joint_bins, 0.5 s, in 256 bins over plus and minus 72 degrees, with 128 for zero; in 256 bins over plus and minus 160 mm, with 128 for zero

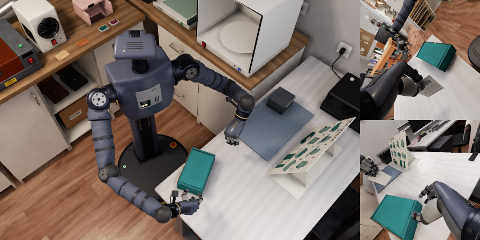R joints 57 18 -55 57 106 -73 -1, 557 9 930, -67 50 -55, 68 72 -17, 27, tips 15 17 125, 15 76 125, 6 43 74, -10 40 66, -21 39 60. L joints 8 45 13 123 79 -96 -49, 417 300 984, 20 5 -98, -29 96 -1, 0, tips 15 -42 124, 20 -53 125, 4 -53 125, -13 -49 122, -28 -51 110. Torso joints 720. Base. Camera 1079 -300 2418, -51 24 -82, 45 89 -1

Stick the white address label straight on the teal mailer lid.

128 128 128 128 128 128 128 73 128 128 128 128 128 128 128 128 128 128 128 128 128 128 128 150 127 95 125 134 126 117 0 128 128 128 128 128 128 128 128 128 128 128 128 128 128 128 128 128 128 128
